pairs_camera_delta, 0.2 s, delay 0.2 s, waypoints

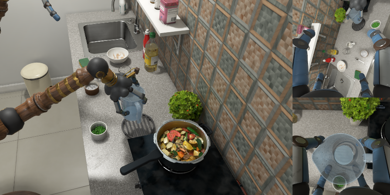R -70 6 1185, 41 43 80, -31 90 -32, 126, tips 0 -77 179, 67 4 178, 1 68 179, -64 4 178. L -368 -435 1162, 69 59 42, -26 74 -62, 195, tips 0 110 179, 110 0 179, 0 -110 179, -110 0 179. Camera 1876, 4 -72 -69

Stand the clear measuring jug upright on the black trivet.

R: position x=+18 y=+37 z=+42 rotation rx=-0.1 ry=+0.1 rz=-0.3 grip=-15 thumb thumb_x=-1 thumb_y=+18 thumb_z=-1 index index_x=-36 index_y=-1 index_z=-9 middle middle_x=-3 middle_y=-42 middle_z=-12 ring ring_x=+39 ring_y=+9 ring_z=-13 | L: position x=+0 y=+0 z=+0 rotation rx=+0.1 ry=+0.1 rz=+0.0
